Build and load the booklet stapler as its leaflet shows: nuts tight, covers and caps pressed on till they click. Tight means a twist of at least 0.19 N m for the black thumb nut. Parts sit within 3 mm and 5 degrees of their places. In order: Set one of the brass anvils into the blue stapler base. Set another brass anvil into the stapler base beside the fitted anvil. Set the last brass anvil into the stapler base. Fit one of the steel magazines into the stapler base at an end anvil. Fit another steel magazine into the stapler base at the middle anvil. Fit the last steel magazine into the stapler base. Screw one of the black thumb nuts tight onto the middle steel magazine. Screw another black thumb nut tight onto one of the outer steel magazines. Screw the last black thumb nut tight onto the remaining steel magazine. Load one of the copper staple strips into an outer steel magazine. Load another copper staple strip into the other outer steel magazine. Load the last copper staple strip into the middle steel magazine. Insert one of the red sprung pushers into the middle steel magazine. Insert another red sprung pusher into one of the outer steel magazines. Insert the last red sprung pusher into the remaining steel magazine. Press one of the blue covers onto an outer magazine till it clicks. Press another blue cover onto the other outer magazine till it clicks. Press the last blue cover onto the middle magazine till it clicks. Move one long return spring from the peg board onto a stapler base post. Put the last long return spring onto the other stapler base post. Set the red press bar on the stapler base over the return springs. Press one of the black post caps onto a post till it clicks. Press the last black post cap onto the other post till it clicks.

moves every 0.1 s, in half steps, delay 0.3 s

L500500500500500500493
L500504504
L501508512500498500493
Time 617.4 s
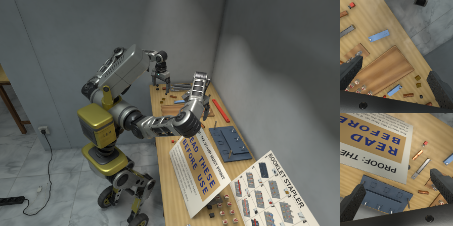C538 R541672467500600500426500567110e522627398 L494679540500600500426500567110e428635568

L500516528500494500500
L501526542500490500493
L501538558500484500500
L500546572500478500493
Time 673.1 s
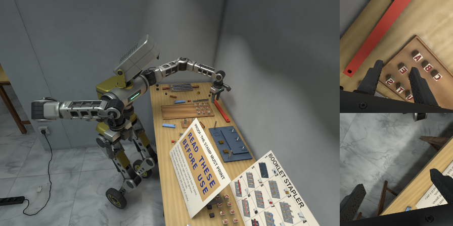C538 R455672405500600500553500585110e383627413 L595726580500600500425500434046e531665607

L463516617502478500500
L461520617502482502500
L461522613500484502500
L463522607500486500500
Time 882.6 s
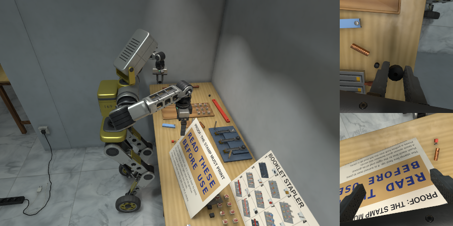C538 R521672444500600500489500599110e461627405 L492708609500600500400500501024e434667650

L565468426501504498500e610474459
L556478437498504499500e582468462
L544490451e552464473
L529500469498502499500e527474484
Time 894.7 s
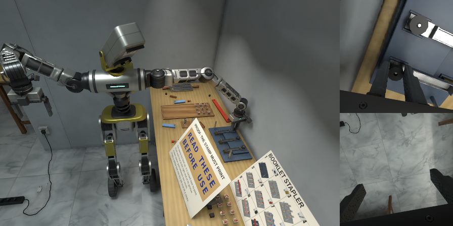C538 R361648429500600500599500515110e320603487 L620738511500600500406500466024e562648534

L500502500501530499500
L499502499501562499500
L497502500499582499500
L496502499499592499500
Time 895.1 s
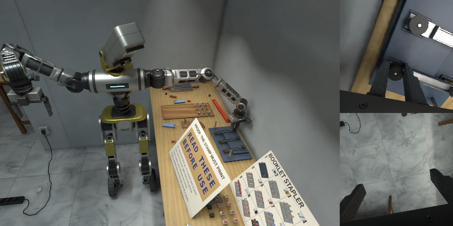C538 R361648429500600500599500515110e320603487 L620739511500600500405500469024e562648534

L497502500500596500500e495504509
L496502502500598500500
L496502502500602500500
L496502504500602500500
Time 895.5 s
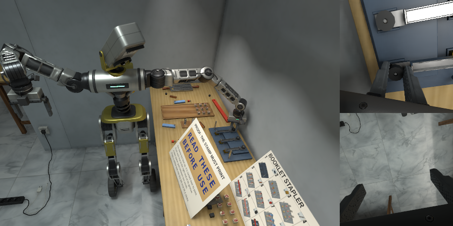C538 R361648429500600500599500515110e320603487 L619739511500600500405500531024e562647535

L497502503500600500500
L497502503501598499500
L499502504500598500500e495506509
L499502504501596501500
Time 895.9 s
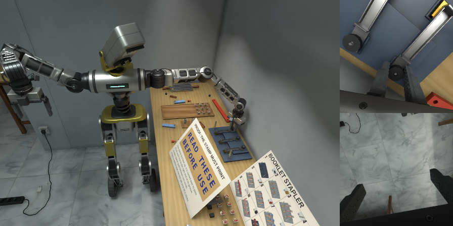C538 R361648429500600500599500515110e320603487 L618739512500600500452500588024e561648537

L499502504501586501500
L499502504500572500500
L500502503500542500500
L499502501
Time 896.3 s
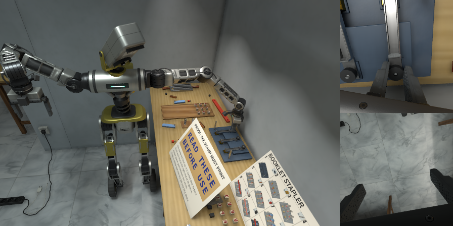C538 R361648429500600500599500515110e320603487 L618739513500600500523500597024e560649539

hold
L499502501501500501500
hold
L499502501501500501510
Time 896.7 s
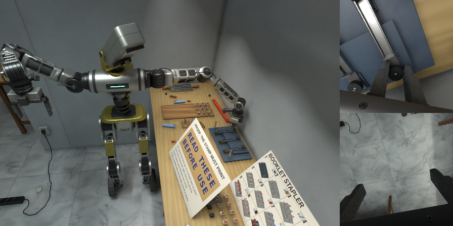C538 R361648429500600500599500515110e320603487 L618739513501600499547500588024e560649539

L499502501500498500507
hold
hold
L500498500501496501500
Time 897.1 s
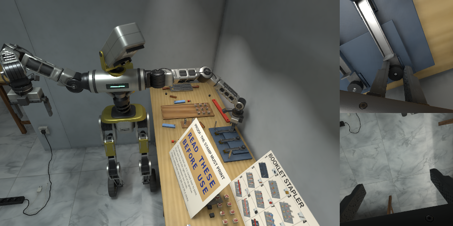C538 R361648429500600500599500515110e320603487 L618739513500600500548500588034e560649539

L506492497501470501500
L510484495500440500500
L507484495500418500500
L503490500500404500500e496498504
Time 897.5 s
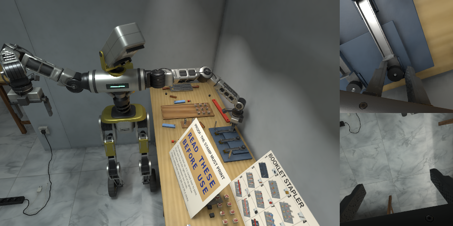C538 R361648429500600500599500515110e320603487 L618739513500600500543500590031e560649539

L500500500500400500500e497500503
L499508501500402500500
L500514500500410500500
L500516500500426500493
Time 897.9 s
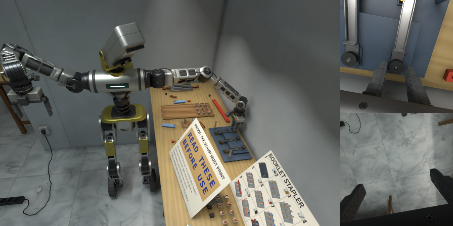C538 R361648429500600500599500515110e320603487 L619736512500600500480500598031e561649538

L500510500500458500500
L500504500500486500493
hold
L500504500500506500500
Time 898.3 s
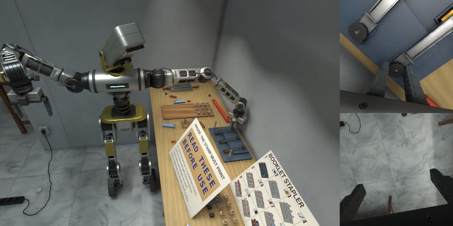C538 R361648429500600500599500515110e320603487 L619739512500600500427500569026e561648536

L500504500500532500500
L500504500500562500500
L500504500500584500500
L500504500500598500500
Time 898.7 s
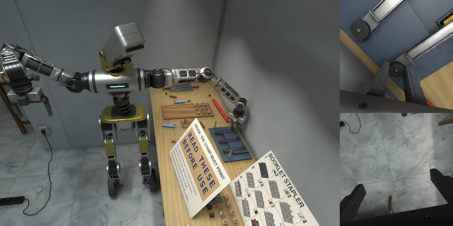C538 R360648429500600500599500515110e320603487 L619739512500600500428500570025e561648536

L499504501500604500500e496506507
L499504501500602500500
L499504501500592500500
L499504501500576500510
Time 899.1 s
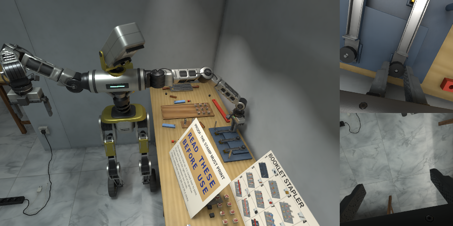C538 R361648429500600500599500515110e320603487 L619739512500600500484500599025e561649536

L499504501500546500506
hold
hold
L500498500500496500500
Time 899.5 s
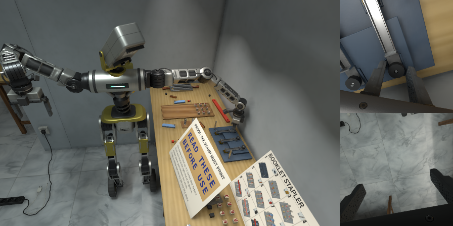C538 R361648429500600500599500515110e320603487 L619739512500600500544500590035e561650537

L500492500500470500500
L500486500500440500500
L500486500500418500500
L500490500500406500500e497498506
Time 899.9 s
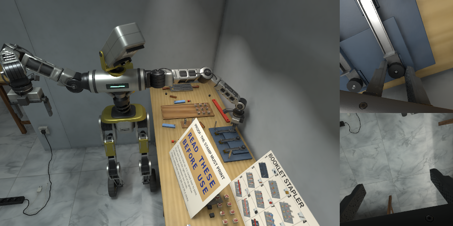C538 R361648429500600500599500515110e320603487 L619739512500600500543500590031e561650537

L500498500500400500500e503502500
L500506500500400500500
L500514500500410500500
L500516500500428500493
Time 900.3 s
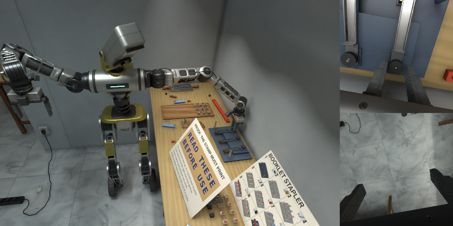C538 R361648429500600500599500515110e320603487 L619736512500600500480500598031e560649539

L500510500500458500500
L500506500500486500493
hold
L500504500500506500493
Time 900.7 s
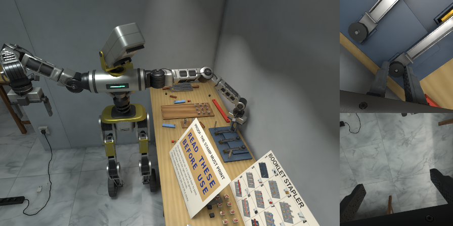C538 R361648429500600500599500515110e320603487 L619739512500600500428500569025e561648537

L500504500500532500500
L500504500500562500500
L500504500500584500500
L500504500500598500500
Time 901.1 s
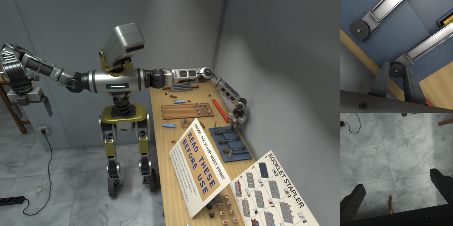C538 R361648429500600500599500515110e320603487 L619739512500600500428500570023e561648536

L500504500500602500500e499510504
L500504500500602500500
L500504500500592500500
L499504501500576500510
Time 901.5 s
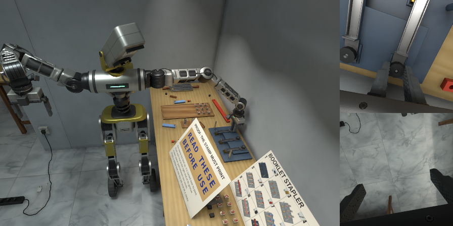C538 R361648429500600500599500515110e320603487 L619739512500600500484500599023e561649536

L499504501500546500508
hold
L501500499500504500500
L501498499500496500500
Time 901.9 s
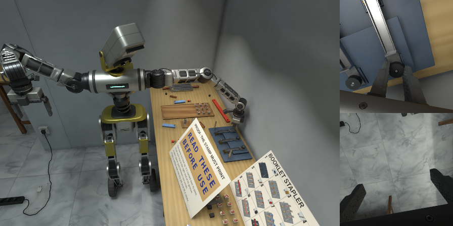C538 R361648429500600500599500515110e320603487 L619739512500600500544500590033e561650537

L500492500500470500500
L500486500500440500500
L499486501500418500500
L499490501500406500500
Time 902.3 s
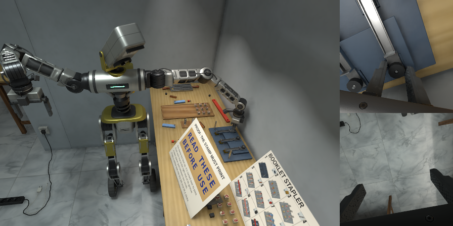C538 R361648429500600500599500515110e320603487 L619739512500600500543500590031e561650537

L500498500500400500500
L500506500500400500500
L501512499500412500500e500504492
L500516500500428500493
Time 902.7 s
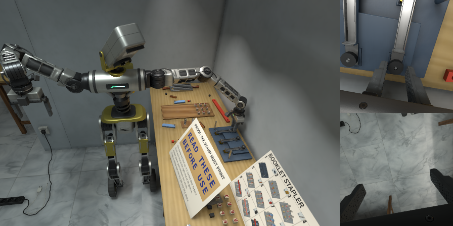C538 R361648429500600500599500515110e320603487 L619737513500600500480500598031e560648539

L500512500500456500500
hold
L500502500500500500493
hold
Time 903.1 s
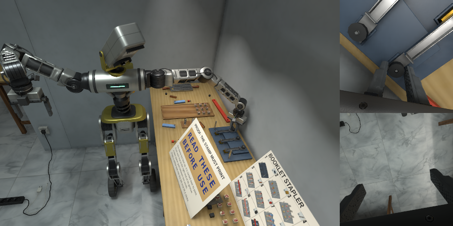C538 R361648429500600500599500515110e320603487 L619739512500600500427500569026e561649537

hold
L500502500500506500500
L500502500500532500500
L500502500500562500500
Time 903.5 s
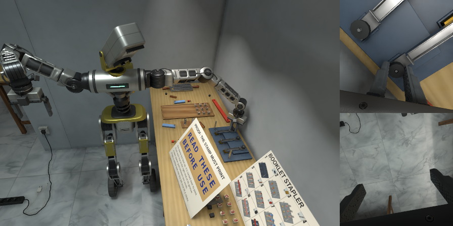C538 R361648429500600500599500515110e320603487 L619739512500600500425500567025e561649537

L500502500500584500500
L500502500500598500500
L500502500500602500500
L500502500500602500500
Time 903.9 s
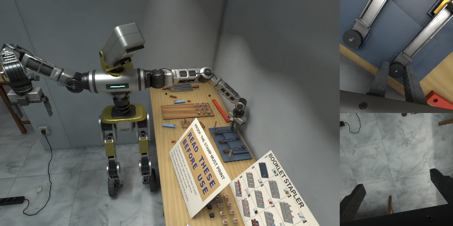C538 R361648429500600500599500515110e320603487 L619739512500600500449500586025e561649537

L500502500500592500500
L500502500500576500500
L500502500500546500500e499510504
hold
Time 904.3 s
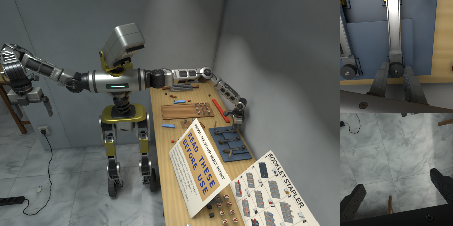C538 R361648429500600500599500515110e320603487 L619739512500600500521500598025e561649537

hold
hold
L500502500500502500510
L500502500500502500506
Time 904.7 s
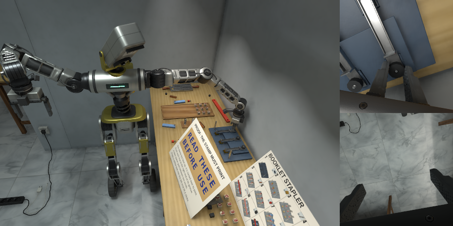C538 R361648429500600500599500515110e320603487 L619739512500600500546500589025e561650538

hold
L500500500
L500498500500496500500
L500492500500470500500
L499486501500440500500
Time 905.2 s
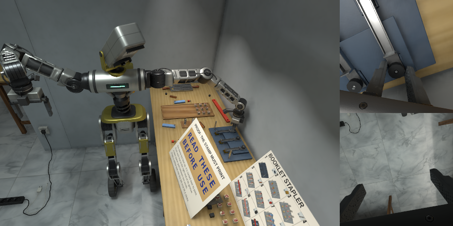C538 R361648429500600500599500515110e320603487 L619739512500600500547500588031e561650538

L499486501500418500500
L500490500500406500500
L500498500500400500500
L500508500500400500500
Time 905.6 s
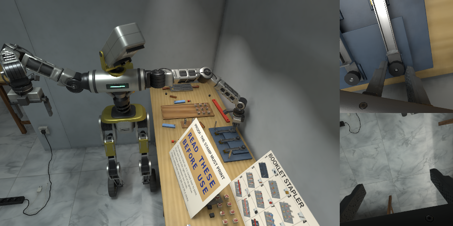C538 R361648429500600500599500515110e320603487 L619738512500600500525500597031e560650539

L501514499500412500500
L501516499500428500493
L500510500500458500500
L500504500500486500493
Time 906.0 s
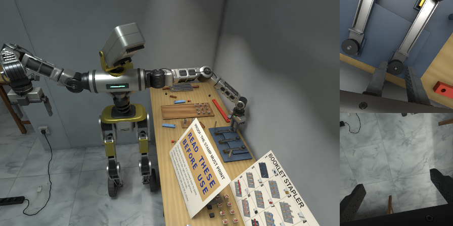C538 R361648429500600500599500515110e320603487 L619737512500600500453500588031e561648538

hold
L500502500500506500500
L500502500500532500500
L500502500500562500500
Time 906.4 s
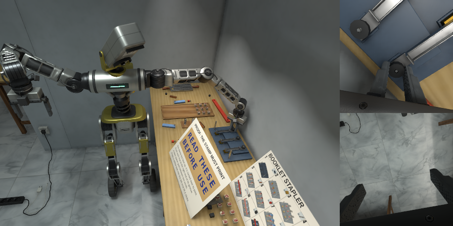C538 R361648429500600500599500515110e320603487 L619739512500600500426500567024e561648536

L500502500500584500500
L500502500500596500500e497508506
L500502500500600500500
L500502500500600500500
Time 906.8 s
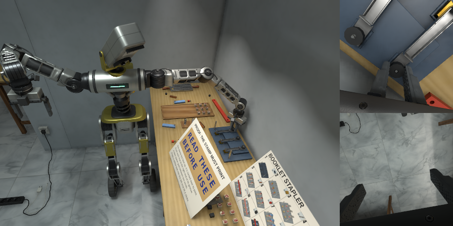C538 R361648429500600500599500515110e320603487 L619739512500600500443500582023e561648536

L499502501500590500500
L499502501500574500510
L499502501500544500508
hold
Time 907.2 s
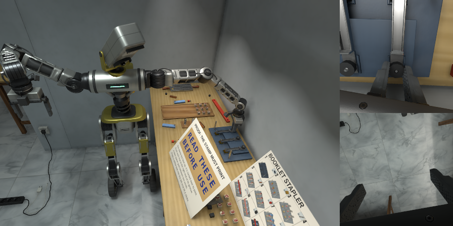C538 R361648429500600500599500515110e320603487 L619739512500600500513500599023e561649537

hold
L501498499500494500500
L501492499500468500500
L500486500500440500500
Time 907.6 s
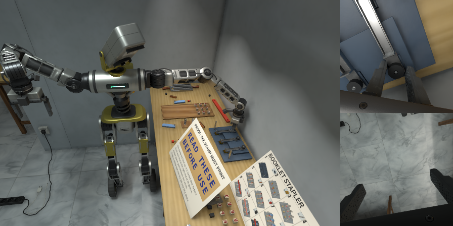C538 R361648429500600500599500515110e320603487 L619740513500600500547500588031e561650538

L499486501500418500500
L500490500500406500500e497500506
L500498500499400501500
L500508500499400501500
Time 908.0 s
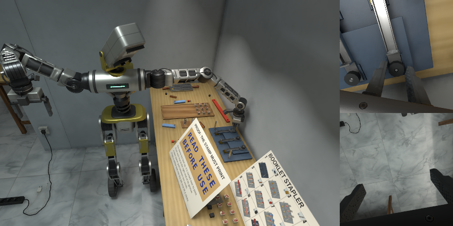C538 R361648429500600500599500515110e320603487 L619738512501600500525500597031e561649538

L500514500500410500500
L501516499500428500493
L500510500500458500500
hold
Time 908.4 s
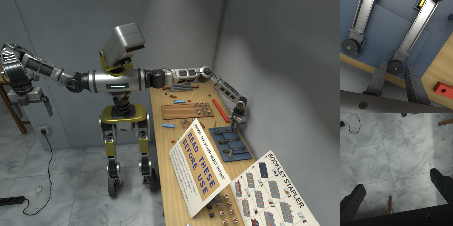C538 R361648429500600500599500515110e320603487 L619737513500600500453500588031e561649538

L500502500500498500493
hold
hold
L500502500500506500500
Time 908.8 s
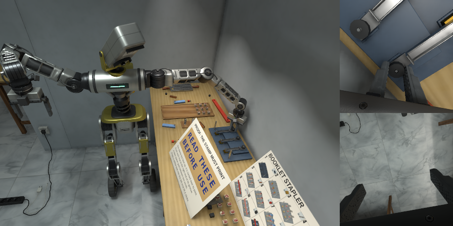C538 R361648429500600500599500515110e320603487 L619739512500600500426500567026e561649536

L500502500500532500500
L500502500500562500500
L500502500500584500500
L500502500500598500500
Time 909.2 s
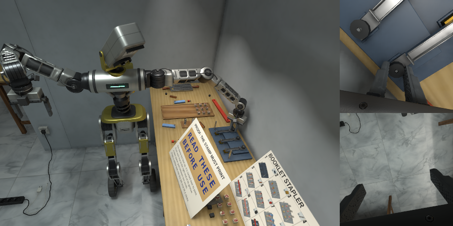C538 R361648429500600500599500515110e320603487 L619739512500600500426500567025e561649536

L499502501500602500500e496506507
L499502501500602500500
L499502501500592500500
L499502501500574500510
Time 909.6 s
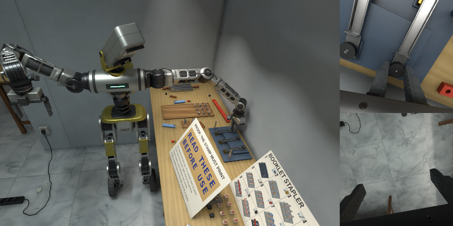C538 R361648429500600500599500515110e320603487 L619739512500600500475500597025e561649536

L499502501500542500506
L500502500500514500500
hold
L501498499500496500500
